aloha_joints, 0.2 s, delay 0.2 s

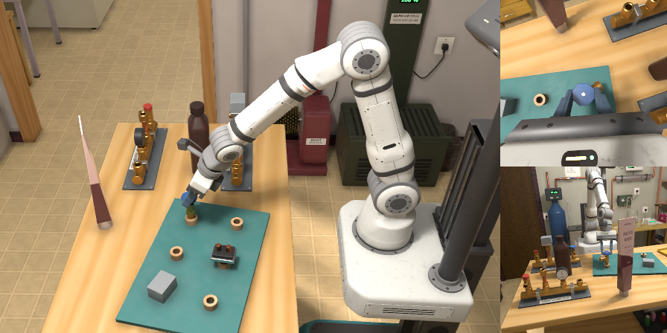R joints -3 14 122 -24 18 37, 580 3 107, 46 -10 -88, -21 -98 0, 39. Torso joints 551. Base. Camera 371 989 1035, 4 -77 -64, -100 -6 0
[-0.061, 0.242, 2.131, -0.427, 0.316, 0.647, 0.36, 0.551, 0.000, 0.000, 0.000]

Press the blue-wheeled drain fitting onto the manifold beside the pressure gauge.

[0.043, 0.218, 2.004, 0.028, 0.428, -0.053, 0.27, 0.551, 0.000, 0.000, 0.000]
